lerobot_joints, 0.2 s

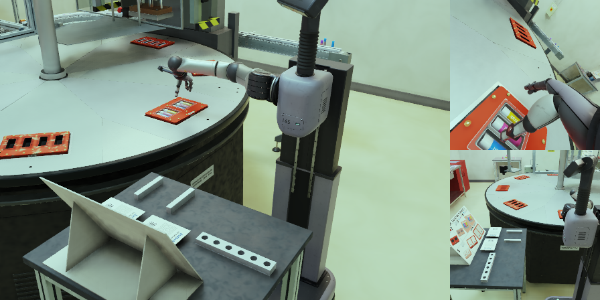R joints 102 138 87 63 42 94 -72, -162 -693 982, -1 -14 -99, -100 2 0, 81, tips 12 -10 103, 20 89 104, 5 89 105, -8 34 55. Torso joints 826. Base. Camera 1545 567 1791, -76 -45 -47, -52 85 3
{"j1.pos": 101.9, "j2.pos": 137.9, "j3.pos": 87.0, "j4.pos": 63.5, "j5.pos": 42.1, "j6.pos": 94.4, "j7.pos": -72.0, "grip.pos": 100, "thumb_x.pos": 12.2, "thumb_y.pos": -10.2, "thumb_z.pos": 103.1, "index_x.pos": 20.0, "index_y.pos": 89.4, "index_z.pos": 104.2, "middle_x.pos": 5.2, "middle_y.pos": 89.2, "middle_z.pos": 105.1, "ring_x.pos": -8.3, "ring_y.pos": 33.6, "ring_z.pos": 55.3, "t1.pos": 825.9, "forward.pos": 0.0, "left.pos": 0.0, "turn_left.pos": 0.0}

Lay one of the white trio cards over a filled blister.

{"j1.pos": 102.4, "j2.pos": 138.1, "j3.pos": 87.3, "j4.pos": 66.7, "j5.pos": 42.6, "j6.pos": 96.9, "j7.pos": -70.2, "grip.pos": 94, "thumb_x.pos": 12.2, "thumb_y.pos": 0.3, "thumb_z.pos": 104.1, "index_x.pos": 20.0, "index_y.pos": 83.0, "index_z.pos": 105.2, "middle_x.pos": 5.2, "middle_y.pos": 82.2, "middle_z.pos": 105.1, "ring_x.pos": -8.3, "ring_y.pos": 33.6, "ring_z.pos": 54.8, "t1.pos": 825.9, "forward.pos": -0.1, "left.pos": -0.1, "turn_left.pos": 0.0}
